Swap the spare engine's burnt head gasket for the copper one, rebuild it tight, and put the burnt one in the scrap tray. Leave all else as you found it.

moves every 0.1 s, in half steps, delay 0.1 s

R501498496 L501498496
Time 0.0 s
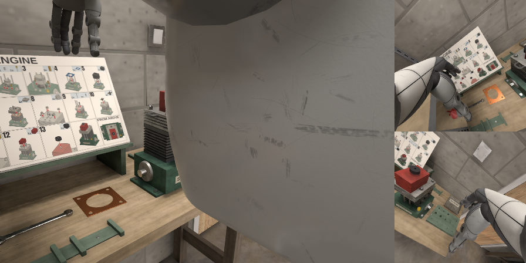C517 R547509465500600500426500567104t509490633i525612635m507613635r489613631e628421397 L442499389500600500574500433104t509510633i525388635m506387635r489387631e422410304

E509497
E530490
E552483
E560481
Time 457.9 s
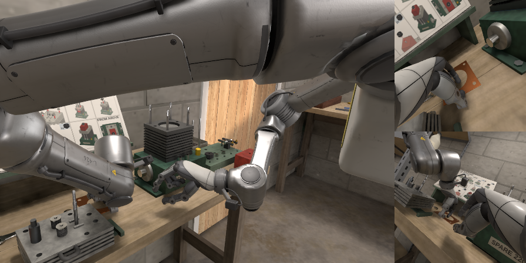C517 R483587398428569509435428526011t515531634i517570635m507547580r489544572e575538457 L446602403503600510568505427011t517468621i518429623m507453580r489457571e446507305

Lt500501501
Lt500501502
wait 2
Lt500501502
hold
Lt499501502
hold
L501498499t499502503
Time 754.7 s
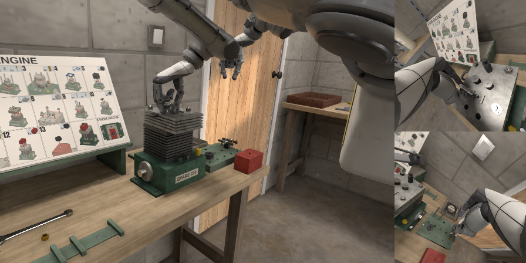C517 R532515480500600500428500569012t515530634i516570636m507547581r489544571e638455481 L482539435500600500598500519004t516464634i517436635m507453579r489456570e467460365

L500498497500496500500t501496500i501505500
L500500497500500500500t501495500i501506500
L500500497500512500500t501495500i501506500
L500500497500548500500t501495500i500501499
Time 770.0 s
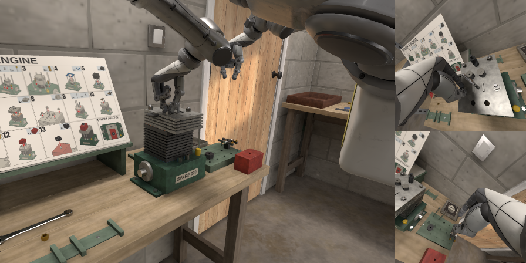C517 R531515480500600500428500569012t515530634i516570636m507547581r489544571e638455481 L483538436500600500591500459000t517460634i517439636m507452571r489455562e460458354

L495504489501606499500t501491497r500498499e458508413
L493506487501606499500t500493498i502511496r500499500e469504424
L493510490501604499500t500498500i501505499m500500501r500500501e480492439
L493510490500604497500t500497499i501507497m500501502r500501502e499468467
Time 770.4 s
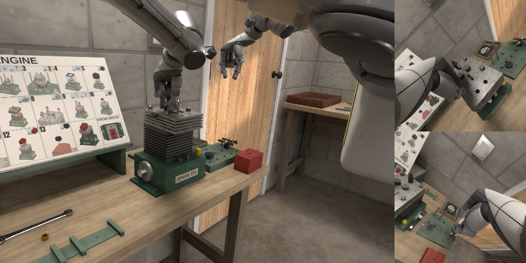C517 R532514480500600500428500569012t515530634i516570636m507547581r489544571e638455481 L483538436500600499537500407000t518456633i518444635m507451568r489453560e452457338

L490510493501580499500t500496499i501509497e511460495
L487508495501538499500t500495498i501509496e508478503
Lt500493498m500499499r500499499e501498501
hold
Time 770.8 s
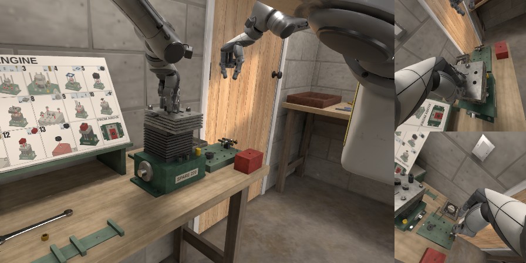C517 R532515480500600500428500569012t515530634i516570636m507547581r489544571e638455481 L484538435500600500483500401000t518456633i518445635m507452570r489454562e453450334

hold
L497500497500500500500t500494498m500500499r500500499
hold
hold
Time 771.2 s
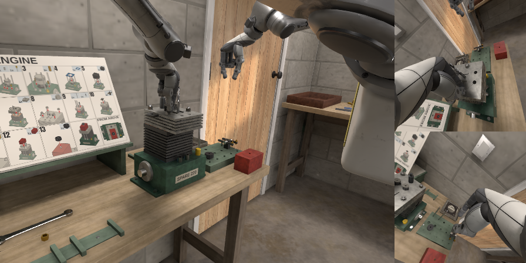C517 R532515480500600500428500569012t515530634i516570636m507547581r489544571e638455481 L484538435501600500482500402000t518456633i518444635m507451569r489453561e453450334

hold
L500498497500500500500
hold
hold
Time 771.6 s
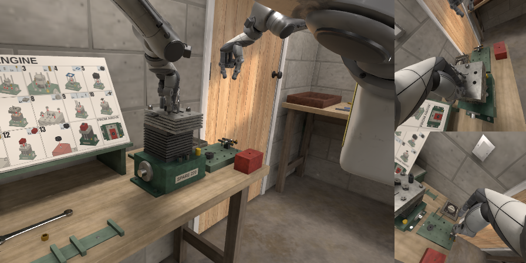C517 R531515480500600500428500569012t515530634i516570636m507547581r489544571e638455481 L484537435501600500482500402000t518456633i518445634m507451568r489453560e453450334

Lt501494498i501507497
L500498497
Lt501495497
hold
Li502506498
Lt501495498
R496500496500492500500 Lt500499499i500500499m500501502r500501502
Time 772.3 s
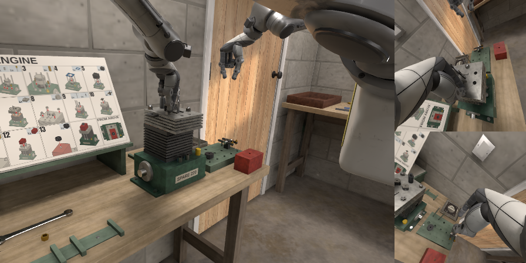C517 R531515480500600500428500569012t515530634i516570636m507547581r489544571e638455481 L484537435501600500482500402000t517457632i519446634m507451568r489453560e453450334

R492502497500482500500 Lt499508500i499490501m500502507r500502506
R484504498500474500500 L496504496t498515501i498482502m500501508r500502507
R480506497500466500500 L490510495500502503500t498514502i498483502m500500507r500501506
R477506497500462500500 L493508496500500503500t499507502i498490501m500500506r500501505
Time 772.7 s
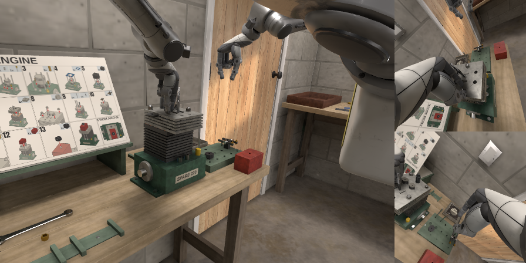C517 R529515480500600500419500558012t515530634i516570636m507547581r489544571e638456482 L483538435501600500482500402009t516467633i518432636m507453576r489456567e453450333

R479506498501462501500 L497500497m500500502
R479506498501462501500 L500488497500498500500t500499500m500500502
R477508497499462501500 L501472499r500500501
R479508498499462501500 L503456497t500499500
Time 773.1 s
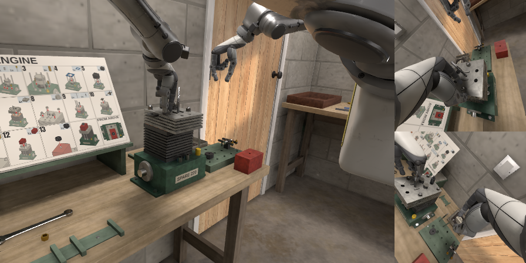C517 R524517480500600501406500533012t515530634i516570636m507547581r489544571e637457482 L482537435500600500483500401015t515471634i516426636m507453580r489457571e453450333

R480508499500462500500 L500450494
R479510498501460501500e473498504 L484448474500494500500
R479510498501460501500 L463452449500486500500
R479510498500462500500 L445460428500478500500e495476422
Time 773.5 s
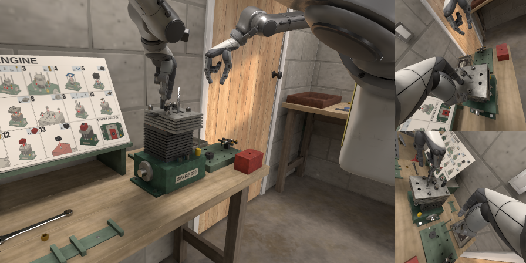C517 R519520480500600500400500504012t515530634i516570636m507547581r489544571e633458483 L480527432500600500486500401015t515470634i516426636m507453580r489457571e455443329

R479510498500462500500 L440466419500476500500e497480415
R480512499500462500500 L439470418500476500500t500499500e498486411
R482514501500462500500 L439472418500476500500
R483514502500462500500 L439472421497476500500
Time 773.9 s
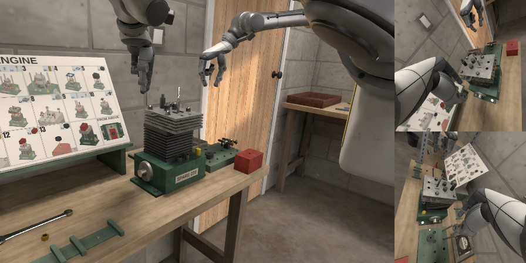C517 R515523481500600500403500477012t515530634i516570636m507547581r489544571e627459484 L467520416500600501503501400014t515470634i516426636m507453580r489457571e454439310

R482516504500460500500 L443472425497478500500
R477524508499462501500 L455478441499482501500
R474534511499462501500 L469486458499488501500
R471542513498462504500 L485492478
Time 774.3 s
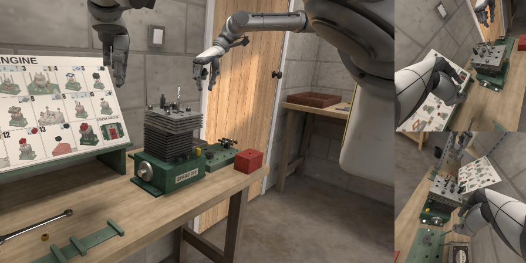C517 R510527482499600499413499450012t515530634i516570636m507547581r489544571e619465486 L456515402500600501518501402014t515469634i516426636m507453580r489457571e455438292

R471548516497462506500
R475552521497462503500
R480556522497462503500
R480556522497464503500e421550487
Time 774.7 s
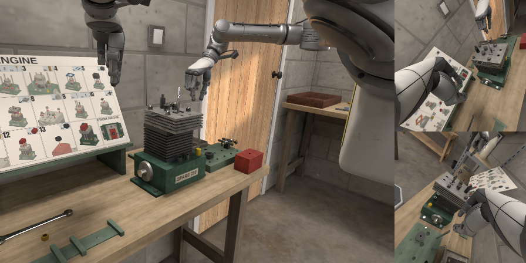C517 R504538486497600496431495428012t515530634i516570636m507547581r489544571e606477486 L455515400500600500519500402014t515469634i516426636m507453580r489457571e456438290

R480554519498466504500
R484542515500472503500
R491530511500480500500
R497514506501490501500
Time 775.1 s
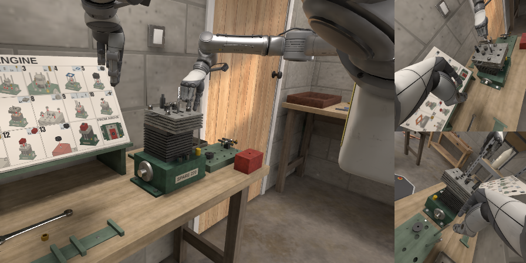C517 R500549490496600493449492414012t515530634i516570636m507547581r489544571e592487483 L455515400500600500519500402014t515469634i516426636m507453580r489457571e456438290

R500504500501496501500
hold
hold
hold
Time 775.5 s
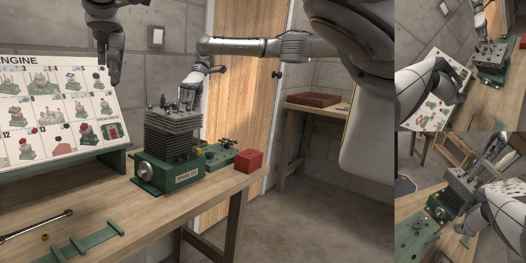C517 R500550490496600493452492413012t515530634i516570636m507547581r489544571e589488482 L455515400500600500519500402014t515469634i516426636m507453580r489457571e456438290

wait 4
L503500500
hold
hold
hold
R507516493
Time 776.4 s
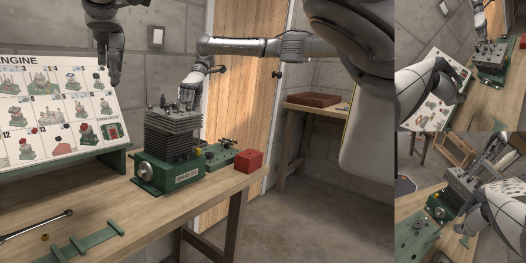C517 R499550490496600493452492413012t515530634i516570636m507547581r489544571e589488482 L455515401500600500519500402014t515469634i516426636m507453580r489457571e456438290

R514532489
R514538492
R509530495
R504526496
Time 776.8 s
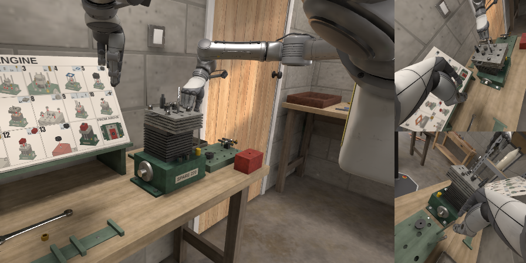C517 R501556489496600493452492413012t515530634i516570636m507547581r489544571e591491483 L455515400500600500519500402014t515469634i516426636m507453580r489457571e456438290

R503522497
R501514499 L503498497
hold
R503498497
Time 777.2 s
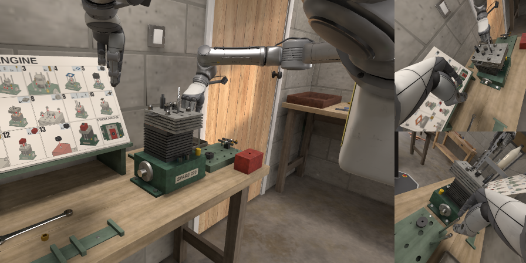C517 R501561489496600493452492413012t515530634i516570636m507547581r489544571e591494482 L455515400500600500519500402014t515469634i516426636m507453580r489457571e456438290

hold
Rt500503500i500496500
R501498499500502500500t501506500i501493500
R501498499500504500500i501493500e493496498
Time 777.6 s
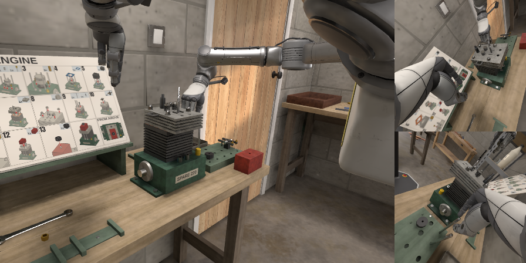C517 R501561489496600493452492413011t515531635i516569636m507547581r489544571e591494482 L455515400500600500519500402014t515469634i516426636m507453580r489457571e456438290

R501498499500502500500t501505500i501493500
R501498499500498500500t501505500i501493500
Rt501505500i501493499
R501498499500502500500t500503500
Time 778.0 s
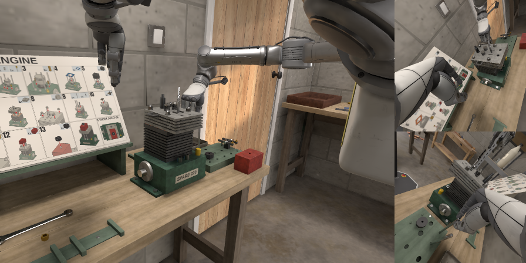C517 R501561489496600493451492413000t516538635i517561637m507547581r489544571e590493482 L455515400500600500519500402014t515469634i516426636m507453580r489457571e456438290

R503498497500502500500t501505498i501493498m500500499
R504498499500498500500t501510496i502490496m500500497r500500497
Rt501513495i502486495m500500496
Rt501512496m500500496r500500497
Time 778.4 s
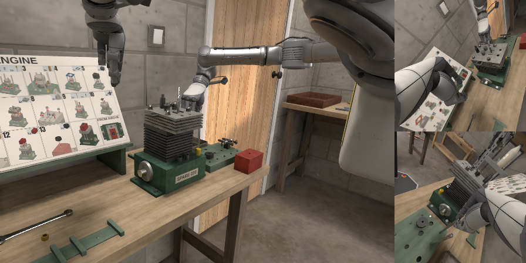C517 R502561489496600493451492413000t517539634i518558636m507547579r489544570e591493482 L455515400500600500519500402014t515469634i516426636m507453580r489457571e456438290

Rt501512496m500500497r500500497
Rt501511496m500500497r500500497
Rt501511496m500500497r500500497
Rt501512496m500500497r500501497
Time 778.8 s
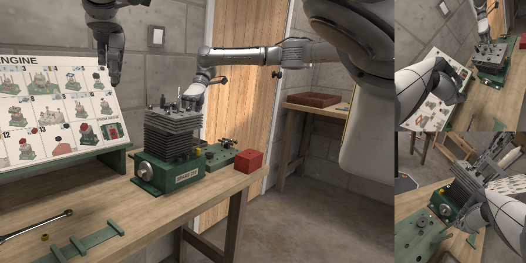C517 R501561489496600493452492413000t517539634i518558636m507547575r489544566e590494482 L455515400500600500519500402014t515469634i516426636m507453580r489457571e456438290

Rt501512497i502488496m500500497r500501497
hold
R501496499t501513496m500500497r500501498
hold
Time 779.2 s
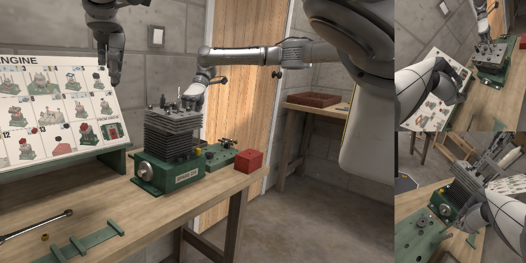C517 R501561489496600493452492413000t517539634i518557636m507547571r489545562e590493482 L455515400500600500519500402014t515469634i516426636m507453580r489457571e456438290

hold
Rt501512496m500501499r500501499
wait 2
R503492500
R503486500
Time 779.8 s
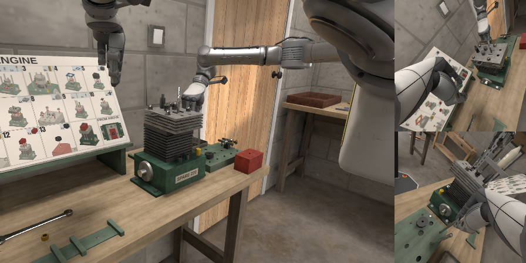C517 R501560489496600493452492413000t517539634i518558636m507548568r489546560e590493482 L455515400500600500519500402014t515469634i516426636m507453580r489457571e456438290

R503476497
R503468497
R504456499
R504446499
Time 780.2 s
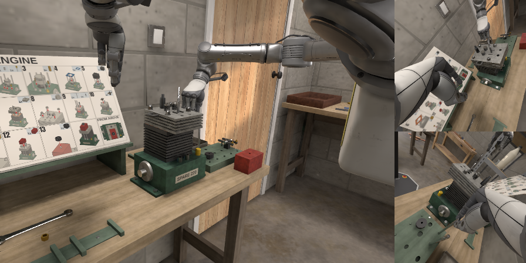C517 R501556489496600493452492413000t517539634i518558636m507548568r489546560e591491483 L455515400500600500519500402014t515469634i516426636m507453580r489457571e456438290

R501438499e497466500
R500430497
R501424499
R503420497
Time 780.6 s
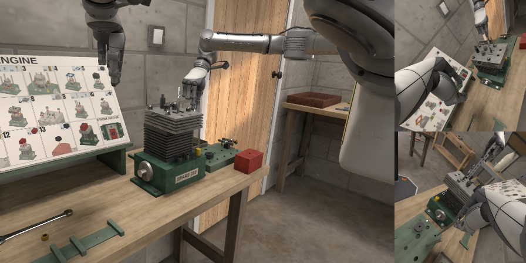C517 R502544489496600493451492413000t517539634i518558636m507548568r489546560e592484483 L455515400500600500519500402014t515469634i516426636m507453580r489457571e456438290

R503416497
R504414496e493460496
R504414493e492454494
R506416489e495458494 Le503496509
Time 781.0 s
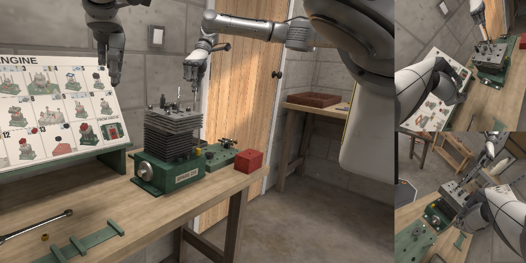C517 R502527489496600493452492413000t517539634i518558636m507548568r489546560e593476483 L455515400500600500519500402014t515469634i516426636m507453580r489457571e456438290

R509418480e499462496
R513422473e506464497
R515428464e511466497
R517434457
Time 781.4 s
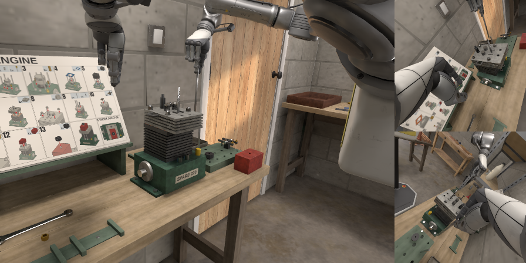C517 R503510485496600493451492413000t517539634i518558636m507548568r489546560e596467483 L455515400500600500519500402014t515469634i516426636m507453580r489457571e456438290

R518444447
R516452438
R510464430
R506472425
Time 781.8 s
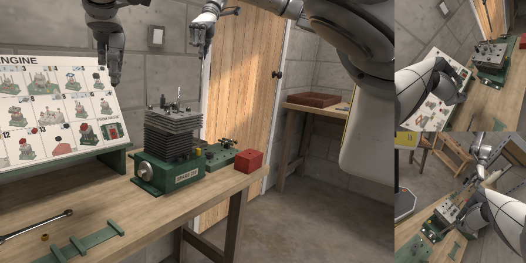C517 R506498475496600494451493413000t517539634i518558636m507548568r489546560e601461483 L455515400500600500519500402014t515469634i516426636m507453580r489457571e456438290

R499482421e502482496
R491490421
R482496423
R477500426
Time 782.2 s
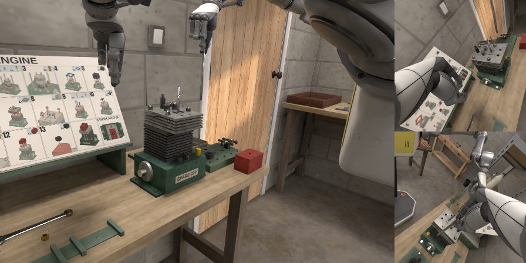C517 R506494459496600494451493413000t517539634i518558636m507548568r489546560e603457482 L455515400500600500519500402014t515469634i516426636m507453580r489457571e456437290

R471500431e463494491
R469498438e462492489
R472496447e462494489
R474498455e465498489
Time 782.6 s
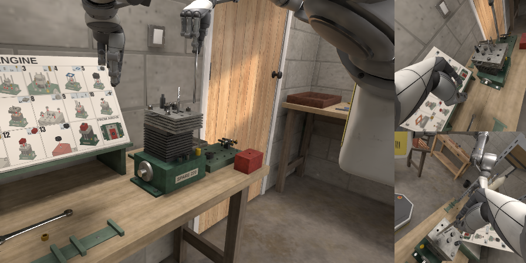C517 R500494444497600493451493413000t517539634i518558636m507548568r489546560e597455480 L455515400500600500519500402014t515469634i516426636m507453580r489457571e456437290

R478500465t501512496
R481502474t501512496
R488506481t501512496
R495512489t501512496
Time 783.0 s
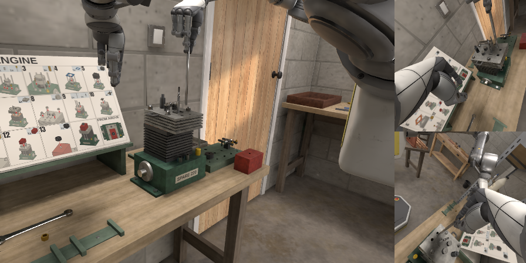C517 R494495436497600493452492413000t517539634i518558636m507548568r489546560e591455478 L455515400500600500519500402014t515469634i516426636m507453580r489457571e456438290

R499518493t501512496
R500520497t501512496
R501516499t501512496
R503510500t501512496
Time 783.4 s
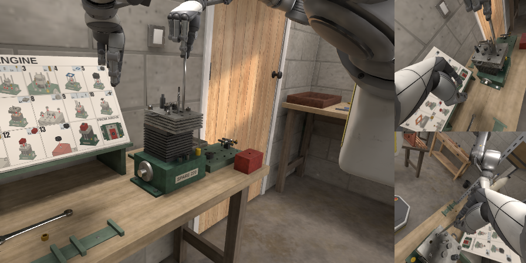C517 R493498435496600493451492413000t517539634i518558636m507548568r489546560e589456478 L455515400500600500519500402014t515469634i516426636m507453580r489457571e456438290

Rt501512496
Rt501512496
Rt501512496
Rt501512496
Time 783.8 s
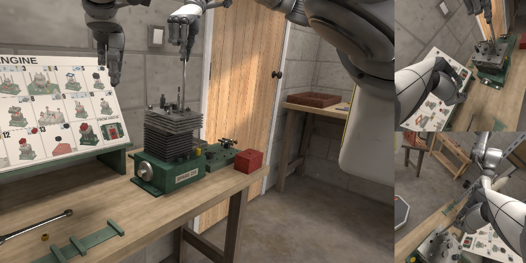C517 R493500435496600493451492413000t517539634i518558636m507548568r489546560e589457479 L455515400500600500519500402014t515469634i516426636m507453580r489457571e456438290

Rt501512496
Rt501512496
Rt501512496
Rt501512496
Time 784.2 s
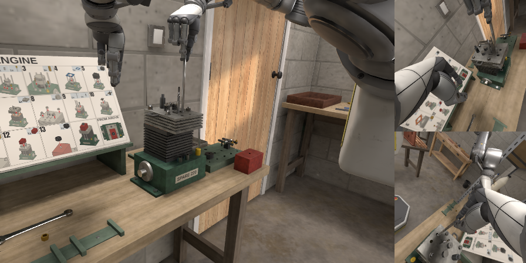C517 R493500435496600493451492413000t517539634i518558636m507548568r489546560e589457479 L455515400500600500519500402014t515469634i516426636m507453580r489457571e456438290

R503498497t501512496
R502500496t501512496
R502502493t501512496
R502502493t501512496
